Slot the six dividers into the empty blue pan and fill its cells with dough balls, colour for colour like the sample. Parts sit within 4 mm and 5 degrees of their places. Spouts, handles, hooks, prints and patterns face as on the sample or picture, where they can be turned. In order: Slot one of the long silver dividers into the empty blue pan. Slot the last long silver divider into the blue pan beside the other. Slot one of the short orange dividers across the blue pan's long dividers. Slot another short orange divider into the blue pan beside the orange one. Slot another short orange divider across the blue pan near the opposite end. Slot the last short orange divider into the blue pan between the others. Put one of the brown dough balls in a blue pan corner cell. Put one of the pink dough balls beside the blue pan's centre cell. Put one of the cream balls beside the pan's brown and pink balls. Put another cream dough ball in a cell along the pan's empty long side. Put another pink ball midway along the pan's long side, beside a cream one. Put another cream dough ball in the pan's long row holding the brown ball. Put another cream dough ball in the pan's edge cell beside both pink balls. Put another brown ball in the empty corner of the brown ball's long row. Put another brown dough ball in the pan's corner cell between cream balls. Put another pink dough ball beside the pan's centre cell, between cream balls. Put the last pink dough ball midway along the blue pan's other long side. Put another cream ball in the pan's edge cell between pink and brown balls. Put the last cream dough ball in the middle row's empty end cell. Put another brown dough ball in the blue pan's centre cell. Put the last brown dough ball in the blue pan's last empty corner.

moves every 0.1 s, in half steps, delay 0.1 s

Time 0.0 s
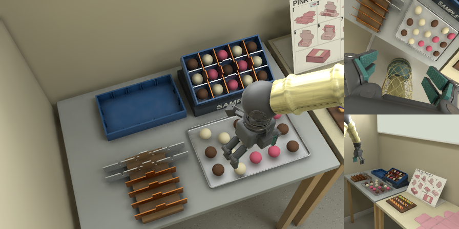C557 R536729369500600500585500552112e634608338

hold
B500500504
B500500515
B500500530
R497500497 B500500544
R495500496 B500500555
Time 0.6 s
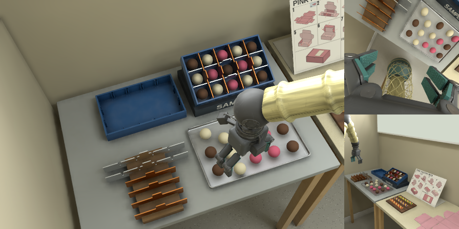C557 R527729359500600500581500559112e627608336

R497500497 B500500563
B500500568
B500500570
B500500569
B500500564
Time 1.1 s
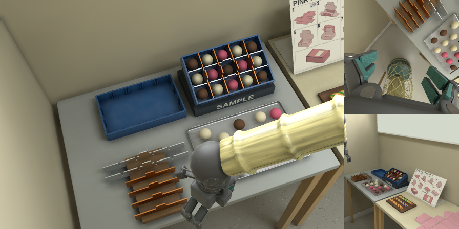C557 R505729328500600500565500576112e610608331

B500500555
B500500544
B500500532
R501500503 B500500517
R503500505 B503500503
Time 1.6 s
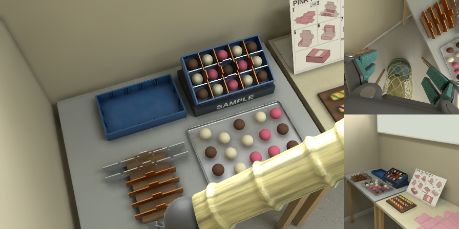C557 R494729303500600500551500586112e596608322

B512500493
B524500485
B536499478
B546499472
B554499470
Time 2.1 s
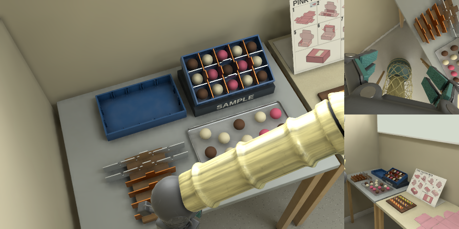C557 R485729321500600500556500583112e587608333

B559498467
R499500502 B560498465
B559498467
B555498470
B548499474
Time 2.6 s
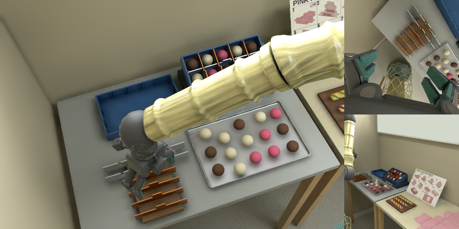C557 R470729356500600500565500576112e574608354

B539499479
R501498496 B528499484
R502498494 B515500492
hold
hold
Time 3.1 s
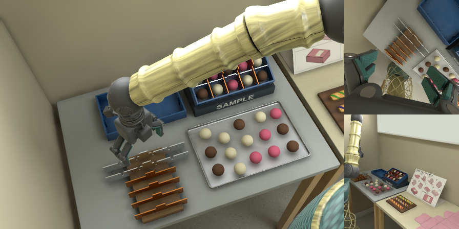C557 R462729375500600499570500572112e565608369

hold
hold
hold
hold
hold
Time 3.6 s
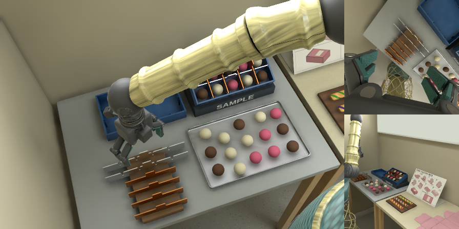C557 R463729374500600500570500572112e565608369

R499510504500496500460
R496522511500490500460
R493538521500480500460
R492552527500472500460
R492556527500468500460
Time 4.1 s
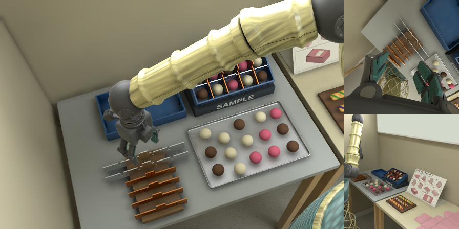C557 R462735377500600500561500579062e563610372

R492554527500466500462
R492552527500464500500
R492550525502464501500
R492550525502466501500
R493548523500466500500
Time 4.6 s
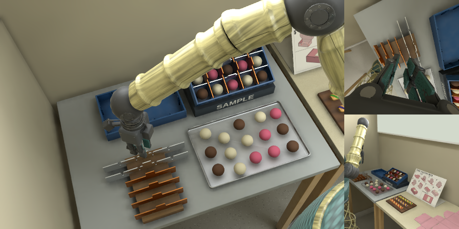C557 R459752385501600500528500596022e555621388

R493548523499466502500e486536550
R494548525499466502500e485536548
R494550525500464500500e482538543
R492550525502466501500e482540543
R492554525502466501500e481542540
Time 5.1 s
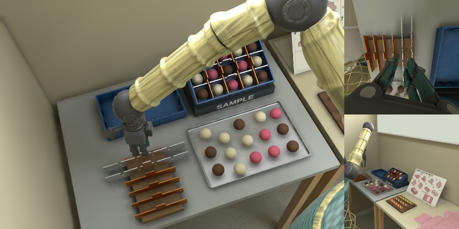C557 R457766392500600500495500600022e550632401

R492556527500466500500
R491558529500470500500
R492556527502476501500
R494544519502486501500
R497528510
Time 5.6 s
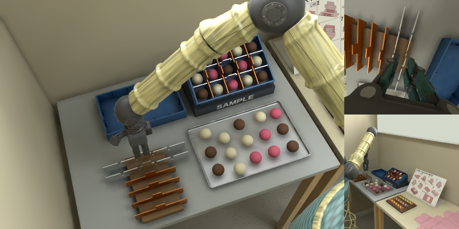C557 R455781399501600500470500596022e545643409

R499512504
R500502500499500502500
hold
hold
R503510505
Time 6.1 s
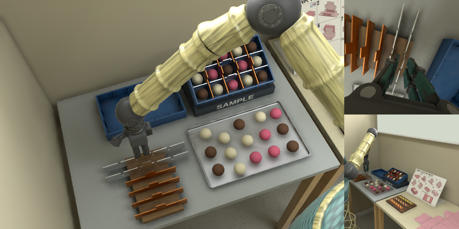C557 R455782400500600500470500595022e544644410

R506522508498498499500
R506540508
R504552508
R501546503e484526510
R502530501
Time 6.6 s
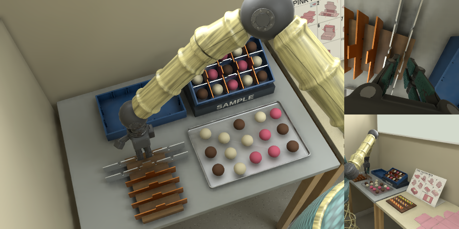C557 R456793402500600499469501595022e541650413

R502522501
R501518498
R499510497
hold
hold
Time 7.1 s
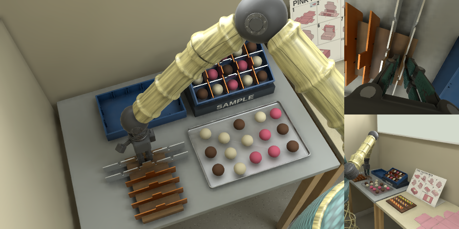C557 R456797402500600499469501595022e539652413

R502498501500500500478
R500500500
hold
hold
hold
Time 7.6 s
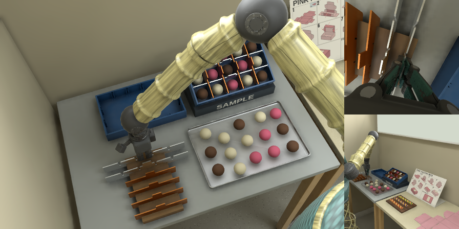C557 R456797402500600499469501595002e539652413

hold
R500494500
R500482500
R500462500
R500442500
R499426510
R497418529499500502500
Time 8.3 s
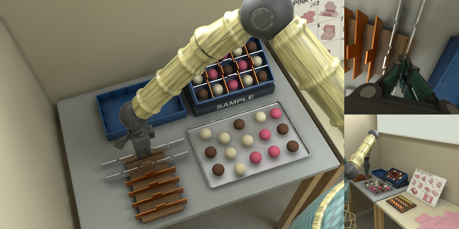C557 R456789402500600499469501595002e543648413

R491434554e542488532
R487460582
R485484602
R483496608499500502500
R483498608
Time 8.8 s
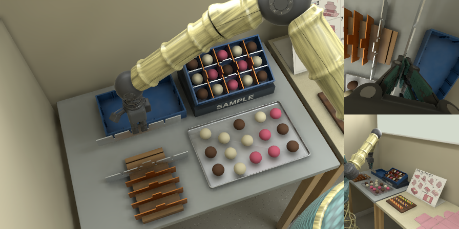C557 R454774420499600498469501595002e552647421

R486500607501500503500
R484500606501500503500e510544541
R485500608
R485504600499500502500
R487510588
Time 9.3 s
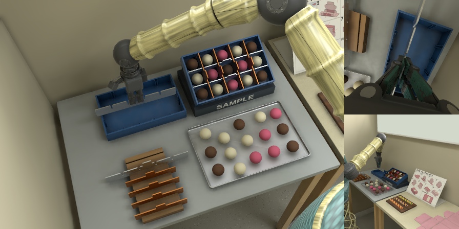C557 R449774453497600498469501595002e555662435

R490518564
R494522534
R497518510
R498506499
R501500498
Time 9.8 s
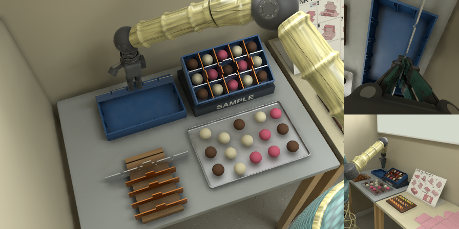C557 R447779465497600497469501595002e553668437

hold
hold
R499518497
R499536497501500503500
R500538500
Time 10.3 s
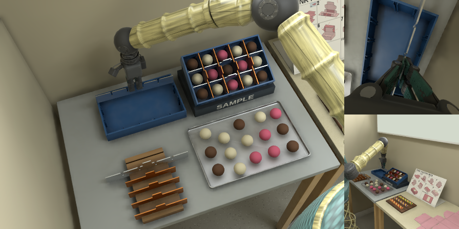C557 R447782465497600498469501595002e552670438

R500524500
R501514498e500514508
R501510498e500510506
R504508501
R508506502
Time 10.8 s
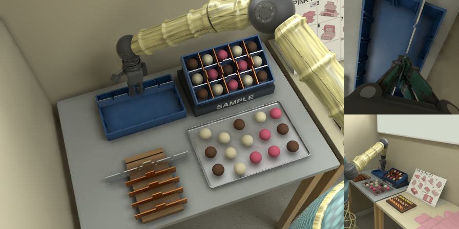C557 R447788465496600498469500595002e552672439

R504504501501500498500
R500504500502500494500
R499508497502500494500
R497514497501500496500
R498522499
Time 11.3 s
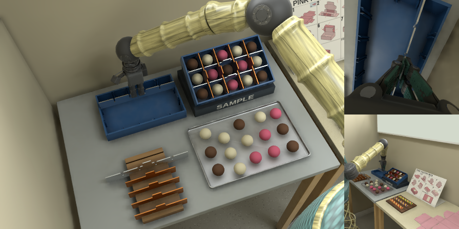C557 R448790465498600499469501595002e550673438

R498528499
R498530499
R500528500
R501518498
hold
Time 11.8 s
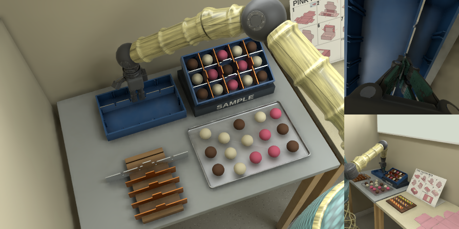C557 R447797465499600499469501595003e548678438

hold
R500504500500500500516
hold
hold
hold
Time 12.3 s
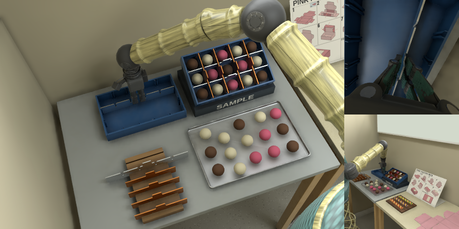C557 R447798465499600499469500595022e547678438

R501490498
R501480498
R500464500
R500448500
R501442490e516468497
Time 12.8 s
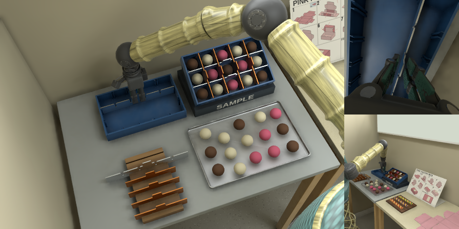C557 R447794465499600500469500595022e548676437

R505450470
R509466446
R512480420
R516492402
R516496396
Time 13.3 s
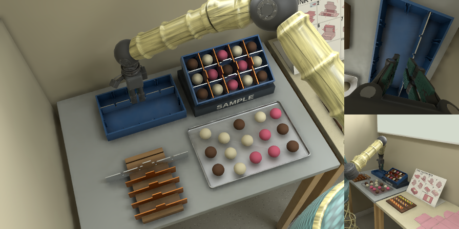C557 R449783454499600500469500595022e552664434

R516500396e497462470
R517500398
R518500397
R516498394
R516498394
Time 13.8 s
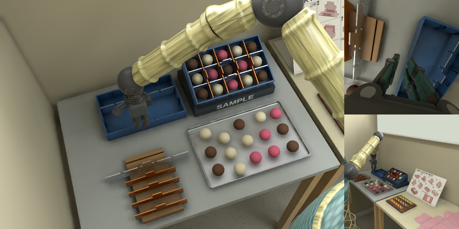C557 R454782422499600500469500595022e549649420

R518500397
R516504402e485476460
R514506414
R510512436
R505516464
